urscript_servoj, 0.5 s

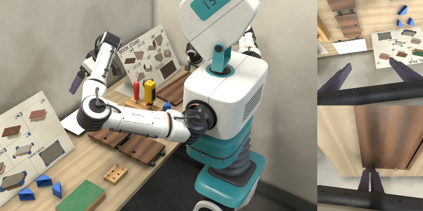R joints 86 68 -113 80 66 -79 -55, 413 -616 832, -13 -48 -87, 96 -26 0, 6. L joints 116 46 -88 107 83 -88 -119, 544 200 1181, 57 0 -82, 0 100 0, 128. Torso joints 386. Base. Camera -360 1035 1947, 45 -67 -59, -83 -56 0
servoj([1.4938, 1.1929, -1.9724, 1.3942, 1.1549, -1.3773, -0.9523]) # right
rq_move(242) # right
servoj([2.0265, 0.8096, -1.5290, 1.8726, 1.4493, -1.5394, -2.0762]) # left
rq_move(0) # left
set_torso([0.386])
set_base([0.000, 0.000, 0.0000])

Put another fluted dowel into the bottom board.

servoj([1.4919, 1.1915, -1.9696, 1.3903, 1.1580, -1.3756, -0.9555]) # right
rq_move(217) # right
set_base([0.000, 0.000, -0.0003])
